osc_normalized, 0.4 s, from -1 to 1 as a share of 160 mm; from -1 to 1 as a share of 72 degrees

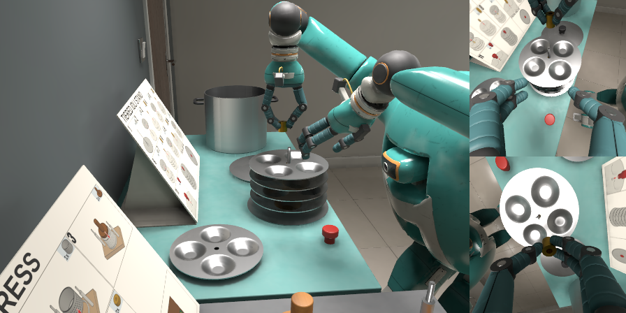R 416 -107 1085, -1 -1 -100, 91 -42 -1, 11, tips 0 -15 145, 12 11 146, -12 14 146. L 387 56 1073, 20 -65 -74, -98 -17 -11, 64, tips 0 41 146, 12 -39 146, -12 -40 147. Base. Camera 726 768 1356, -20 -91 -36, -98 22 -2

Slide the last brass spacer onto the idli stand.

[-0.004, 0.247, 0.014, 0.000, 0.000, 0.000, 1.00, 0.000, 0.000, 0.000, 0.000, 0.000, 0.000, 0.000, -0.007, -0.007, 0.000, 0.000, 0.000, 0.000, 0.000, 0.000, -0.01, 0.000, 0.000, 0.000, 0.000, 0.000, 0.000, 0.000, 0.000, 0.000, 0.000, 0.000, 0.000]
